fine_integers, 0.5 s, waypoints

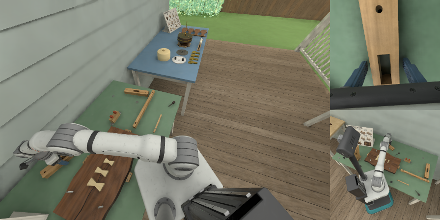R 429 625 18, 1 0 -100, 91 42 1, 71. Base. Camera -12 117 777, 52 -27 -81, -46 -89 0
42943,62521,1812,16912,26448,109,7087,0,0,0

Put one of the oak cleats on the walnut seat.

42971,62546,1855,16921,26456,81,3996,23,1,-1
